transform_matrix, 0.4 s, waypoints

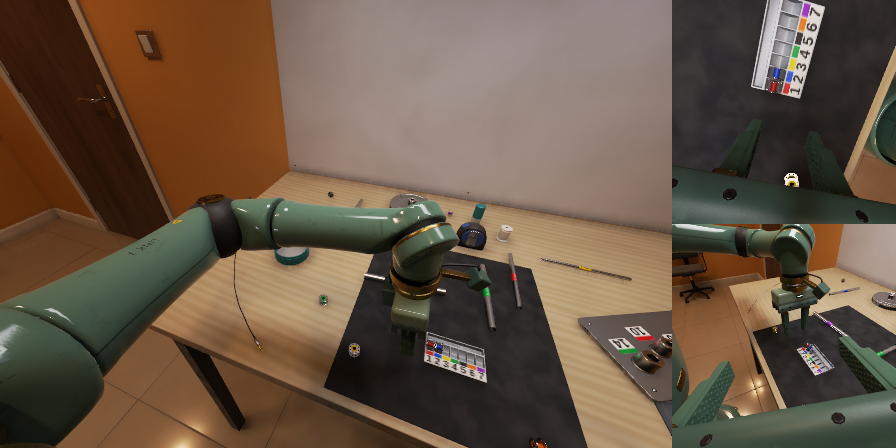R 372 -188 216, 27 90 -34, 96 -21 19, 110. L 475 46 59, 1 -10 -99, -99 -14 0, 47. Base. Camera 194 40 472, 72 37 -59, 46 -89 0
right matrix: -0.101 0.958 0.267 0.372 0.382 -0.211 0.900 -0.188 0.919 0.193 -0.345 0.216; gripper: 0.110
left matrix: 0.135 -0.991 0.011 0.475 -0.985 -0.136 -0.103 0.046 0.103 0.003 -0.995 0.059; gripper: 0.047
base: 0.000 0.000 0.000

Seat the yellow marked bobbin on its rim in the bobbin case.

right matrix: -0.101 0.958 0.268 0.372 0.383 -0.211 0.899 -0.188 0.918 0.194 -0.346 0.216
left matrix: 0.131 -0.989 0.074 0.450 -0.847 -0.151 -0.509 0.100 0.514 0.004 -0.858 0.061
